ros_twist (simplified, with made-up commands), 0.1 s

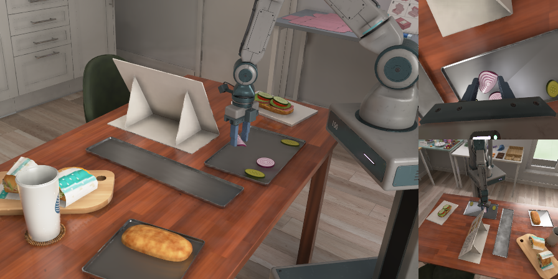R 413 -204 59, 0 0 -100, -81 -59 0, 43. Base. Camera 800 1058 717, -20 -87 -45, -98 20 5

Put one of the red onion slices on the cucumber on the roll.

twist: {linear: {x: 0.000, y: -0.003, z: 0.000}, angular: {x: 0.00, y: 0.00, z: 0.00}}
gripper: {position: 0.043}
cmd_vel: {linear: {x: 0.000, y: 0.000}, angular: {z: 0.00}}
